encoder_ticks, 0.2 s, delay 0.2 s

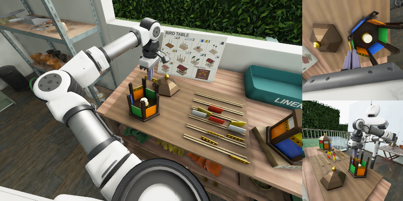R joints -62 102 79 98 77 99 72, 735 108 191, 0 0 -100, -95 33 0, 2. Torso joints 639. Base. Camera 247 14 577, 65 12 -75, 18 -98 0
1338,3205,2944,3158,2923,3179,2864,2,639,0,0,2048

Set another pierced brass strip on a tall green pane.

1330,3174,2974,3182,2954,3147,2859,0,639,0,0,2048
